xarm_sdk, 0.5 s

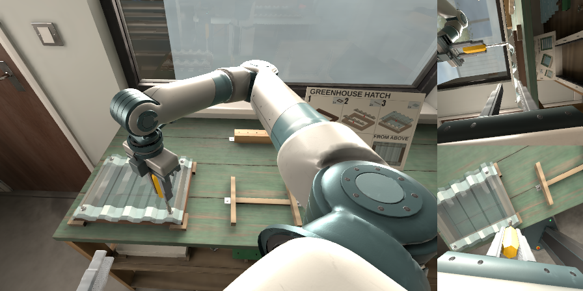R 433 -170 169, 0 0 -100, -99 -16 0, 28. L 440 29 68, 67 -74 1, 0 0 -100, 40. Base. Head -45 44. Camera 112 -58 641, 51 -51 -70, -71 -71 0
right.set_servo_cartesian([433.3, -169.6, 168.8, -179.9, 0.1, -80.7])
right.set_gripper_position(186)
left.set_servo_cartesian([440.2, 29.3, 67.8, -89.7, 0.0, -137.6])
left.set_gripper_position(267)
base.move(0.0, 0.0, 0.0)
head.move(-45.1, 44.0)

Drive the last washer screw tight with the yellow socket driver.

right.set_servo_cartesian([433.5, -170.5, 168.9, -179.7, 0.0, -9.3])
right.set_gripper_position(0)
left.set_servo_cartesian([440.1, 29.4, 67.7, -89.7, 0.0, -137.6])
base.move(-0.1, 0.0, 0.0)
